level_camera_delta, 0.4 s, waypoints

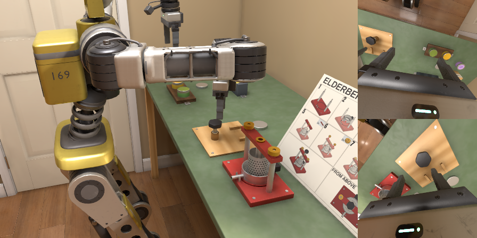R 126 484 979, 0 100 0, 20 0 98, 69. L -37 323 1229, 0 100 0, -28 0 96, 110. Base. Camera 1417, -1 46 89, 100 3 0

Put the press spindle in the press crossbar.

R488524524500465500500 L500500500 B500500500
